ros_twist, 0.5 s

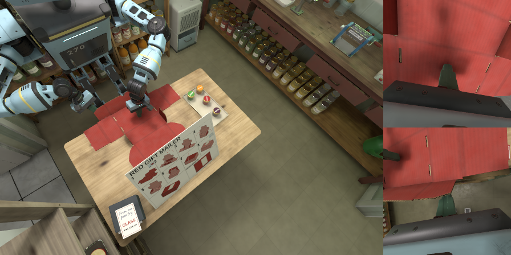R 418 -154 23, 39 28 -88, 8 -96 -27, 0. L 559 10 16, 8 -18 -98, -5 -98 17, 0. Base. Camera 1050 -153 950, -24 33 -91, 65 75 10

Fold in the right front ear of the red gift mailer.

right_twist: {linear: {x: 0.018, y: -0.005, z: 0.008}, angular: {x: 0.00, y: 0.00, z: 0.00}}
right_gripper: {position: 0.000}
left_twist: {linear: {x: 0.000, y: 0.000, z: 0.000}, angular: {x: 0.00, y: 0.00, z: 0.00}}
left_gripper: {position: 0.000}
cmd_vel: {linear: {x: 0.000, y: 0.000}, angular: {z: 0.000}}
